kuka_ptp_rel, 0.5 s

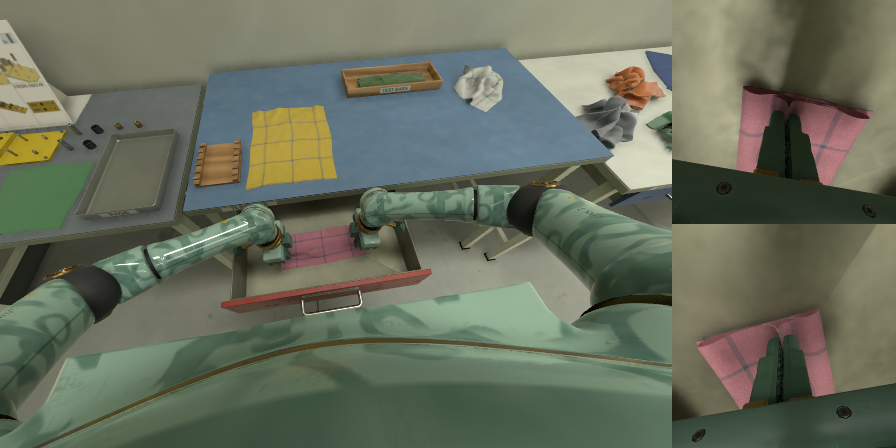R joints 54 32 -93 91 75 -70 -6, 385 -122 744, 1 15 -99, -100 -1 -1, 2. L joints 45 29 -80 90 73 -80 -6, 380 104 744, -1 -14 -99, 100 -1 0, 2. Torso joints 382. Base. Camera 115 -10 1399, 47 -7 -88, -15 -99 0

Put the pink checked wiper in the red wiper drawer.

R: PTP_REL {A1 -0.46, A2 0.64, A3 -0.23, A4 1.61, A5 -0.92, A6 -0.20, A7 1.34}
R: GRIP(21.3)
L: PTP_REL {A1 -0.57, A2 0.52, A3 -0.24, A4 1.20, A5 -0.61, A6 -0.02, A7 0.85}
L: GRIP(21.2)
